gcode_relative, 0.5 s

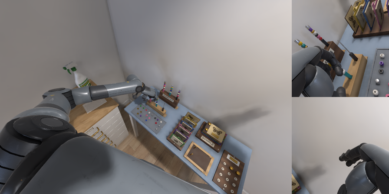R 421 -435 1375, 0 0 -100, 100 0 0, 96, tips 17 -13 122, 29 106 123, 6 107 125, -18 107 121. L 540 166 945, 1 0 -100, -46 89 0, 11, tips 17 -27 108, 26 -65 109, 6 -43 75, -13 -40 66. Base. Head 22 53. Camera 118 28 1573, 56 23 -80, 37 -93 0

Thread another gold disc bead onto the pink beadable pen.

T2 G91 G1 X-37.2 Y50.7 Z-92.8 A-0.3 B0.2 C-2.8 S10.8
